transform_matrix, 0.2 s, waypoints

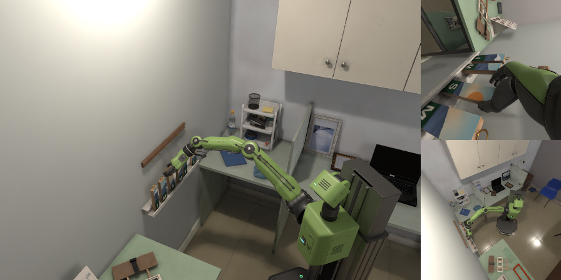R 582 -644 902, 49 -49 -72, 68 73 -4, 56, tips 25 19 125, 21 90 126, 4 89 125, -10 38 59. Base. Camera 833 733 2050, -27 -78 -57, -94 33 1
matrix: -0.542 0.682 0.491 0.582 0.472 0.730 -0.494 -0.644 -0.695 -0.036 -0.718 0.902; gripper: 0.056; thumb: 0.025 0.019 0.125; index: 0.021 0.090 0.126; middle: 0.004 0.089 0.125; ring: -0.010 0.038 0.059
base: 0.000 0.000 0.000

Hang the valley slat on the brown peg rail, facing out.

matrix: -0.539 0.682 0.494 0.583 0.464 0.730 -0.501 -0.646 -0.703 -0.041 -0.710 0.903; index: 0.021 0.090 0.125
